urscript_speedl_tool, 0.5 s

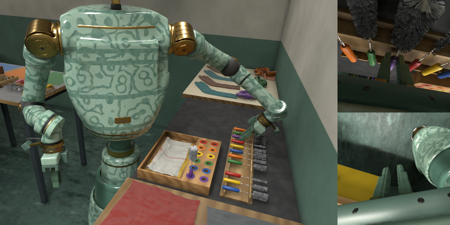R -352 600 671, 2 99 -13, -18 13 97, 15. L 385 615 1044, -56 81 18, -31 0 -95, 13. Base. Camera 646, 2 43 90, 100 -5 0

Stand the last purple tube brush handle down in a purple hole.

speedl(in_tool([0.000, 0.000, 0.000, 0.00, 0.00, 0.00]), a=5) # right
rq_move(220) # right
speedl(in_tool([-0.033, 0.000, -0.048, 0.00, 0.00, 0.00]), a=5) # left
rq_move(234) # left
set_base([0.000, 0.000, 0.000])
